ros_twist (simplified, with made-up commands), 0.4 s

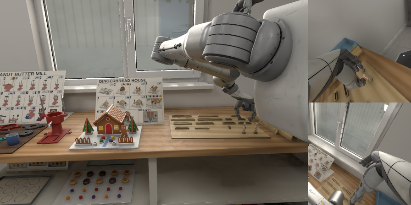R 539 -56 1395, 17 28 -94, 98 4 19, 104, tips 9 -10 133, 25 112 135, 7 113 135, -11 113 131. L 467 -107 943, -2 -5 -100, 44 90 -5, 31, tips 15 -27 134, 26 -74 135, 6 -74 135, -11 -44 71. Base. Camera -309 477 1281, 95 -15 -27, -16 -99 -2

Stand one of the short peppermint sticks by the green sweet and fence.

right_twist: {linear: {x: 0.000, y: -0.001, z: 0.000}, angular: {x: 0.00, y: 0.00, z: 0.00}}
right_gripper: {position: 0.104}
right_thumb: {thumb_x: 0.000, thumb_y: 0.000, thumb_z: 0.000}
right_index: {index_x: 0.000, index_y: 0.000, index_z: 0.000}
right_middle: {middle_x: 0.000, middle_y: 0.000, middle_z: 0.000}
right_ring: {ring_x: 0.000, ring_y: 0.000, ring_z: 0.000}
left_twist: {linear: {x: -0.002, y: 0.000, z: -0.001}, angular: {x: 0.00, y: 0.00, z: 0.00}}
left_gripper: {position: 0.031}
left_thumb: {thumb_x: 0.000, thumb_y: 0.000, thumb_z: 0.000}
left_index: {index_x: 0.000, index_y: 0.000, index_z: 0.000}
left_middle: {middle_x: 0.000, middle_y: 0.000, middle_z: 0.000}
left_ring: {ring_x: 0.000, ring_y: 0.000, ring_z: 0.000}
cmd_vel: {linear: {x: 0.000, y: 0.000}, angular: {z: 0.000}}
